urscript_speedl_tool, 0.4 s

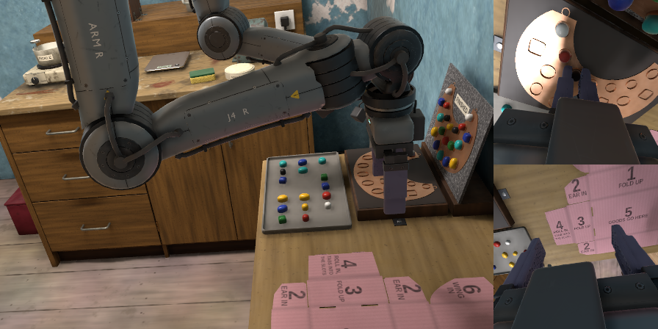R 157 408 630, 0 100 0, -7 0 -100, 94. L 256 560 971, 0 100 0, 19 0 -98, 12. Base. Camera 609, -6 48 88, 99 13 0

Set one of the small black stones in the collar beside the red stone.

speedl(in_tool([0.000, 0.000, 0.000, 0.00, 0.00, 0.00]), a=5) # right
rq_move(0) # right
speedl(in_tool([0.001, 0.000, 0.002, 0.00, 0.00, 0.00]), a=5) # left
rq_move(181) # left
set_base([0.000, 0.000, 0.000])
